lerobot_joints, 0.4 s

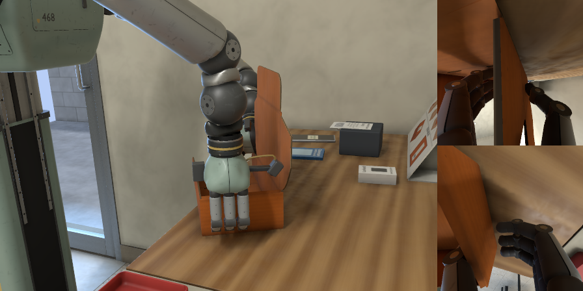R joints 94 21 -126 85 -55 7 -141, 552 -145 786, -1 1 -100, 44 -90 -1, 23, tips 0 -51 144, 23 -10 124, 0 -10 123, -23 -10 124. L joints 48 56 -82 97 -23 16 -54, 514 108 800, 21 -81 -54, 98 17 13, 52, tips 0 34 145, 23 -35 146, 0 -36 146, -23 -36 146. Torso joints 735. Base. Camera 793 -760 1135, -36 89 -28, 93 37 -5
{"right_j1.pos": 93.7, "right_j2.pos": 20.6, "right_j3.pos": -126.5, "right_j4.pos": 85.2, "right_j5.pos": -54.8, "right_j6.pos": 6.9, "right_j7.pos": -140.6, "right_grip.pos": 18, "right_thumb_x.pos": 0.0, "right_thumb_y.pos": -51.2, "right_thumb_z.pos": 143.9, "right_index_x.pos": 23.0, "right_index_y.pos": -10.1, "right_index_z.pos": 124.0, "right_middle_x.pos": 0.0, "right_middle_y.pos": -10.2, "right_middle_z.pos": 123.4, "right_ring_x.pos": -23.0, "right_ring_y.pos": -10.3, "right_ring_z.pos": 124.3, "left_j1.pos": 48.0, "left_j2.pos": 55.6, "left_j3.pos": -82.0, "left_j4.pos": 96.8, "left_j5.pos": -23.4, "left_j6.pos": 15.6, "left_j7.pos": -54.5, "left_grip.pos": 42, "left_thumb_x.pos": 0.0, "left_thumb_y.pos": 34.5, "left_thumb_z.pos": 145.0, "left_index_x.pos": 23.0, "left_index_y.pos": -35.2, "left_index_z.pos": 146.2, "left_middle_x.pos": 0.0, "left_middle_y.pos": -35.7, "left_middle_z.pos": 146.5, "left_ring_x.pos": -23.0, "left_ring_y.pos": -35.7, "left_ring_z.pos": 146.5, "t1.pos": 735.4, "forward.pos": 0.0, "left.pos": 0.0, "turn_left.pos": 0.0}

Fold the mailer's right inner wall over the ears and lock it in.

{"right_j1.pos": 93.8, "right_j2.pos": 20.8, "right_j3.pos": -126.6, "right_j4.pos": 85.0, "right_j5.pos": -54.8, "right_j6.pos": 7.2, "right_j7.pos": -141.1, "right_grip.pos": 23, "right_thumb_x.pos": 0.0, "right_thumb_y.pos": -47.0, "right_thumb_z.pos": 143.9, "right_index_x.pos": 23.0, "right_index_y.pos": -0.5, "right_index_z.pos": 131.9, "right_middle_x.pos": 0.0, "right_middle_y.pos": -1.7, "right_middle_z.pos": 130.6, "right_ring_x.pos": -23.0, "right_ring_y.pos": -0.2, "right_ring_z.pos": 132.3, "left_j1.pos": 47.1, "left_j2.pos": 55.1, "left_j3.pos": -82.8, "left_j4.pos": 95.9, "left_j5.pos": -22.8, "left_j6.pos": 15.1, "left_j7.pos": -56.3, "left_grip.pos": 30, "left_thumb_x.pos": 0.0, "left_thumb_y.pos": 26.1, "left_thumb_z.pos": 143.6, "left_index_x.pos": 23.0, "left_index_y.pos": -43.5, "left_index_z.pos": 148.5, "left_middle_x.pos": 0.0, "left_middle_y.pos": -35.5, "left_middle_z.pos": 146.9, "left_ring_x.pos": -23.0, "left_ring_y.pos": -35.5, "left_ring_z.pos": 146.9, "t1.pos": 734.4, "forward.pos": 0.0, "left.pos": 0.0, "turn_left.pos": 0.0}
